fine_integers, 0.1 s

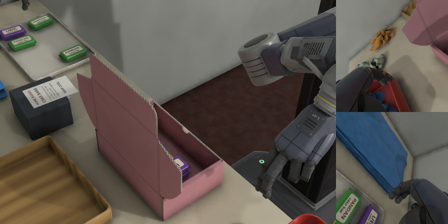R 570 -673 102, -2 -34 -94, 100 -10 2, 73, tips 15 2 124, 24 90 125, 7 91 125, -10 40 66, -22 39 59. L 460 280 183, 0 0 -100, -100 0 0, 96, tips 15 12 123, 23 -106 124, 6 -106 125, -10 -40 66, -22 -39 60. Base. Camera 979 612 846, -45 -59 -67, -79 61 0
56953,-67283,10191,21280,19263,-3608,7320,1468,231,12435,2379,9035,12535,652,9067,12534,-998,3991,6594,-2167,3896,5937,45987,27968,18308,22212,-22215,-44,9600,1509,1229,12299,2321,-10557,12428,596,-10620,12530,-974,-4034,6641,-2154,-3876,6027,0,0,0

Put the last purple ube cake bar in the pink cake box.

56889,-68776,7552,21279,19270,-3601,7327,1475,238,12437,2377,9054,12534,649,9086,12536,-1002,3993,6573,-2144,3889,5940,46001,27952,18302,22211,-22213,-59,9600,1504,1199,12308,2260,-10567,12423,551,-10621,12530,-975,-4039,6623,-2139,-3882,6058,8,-9,-2
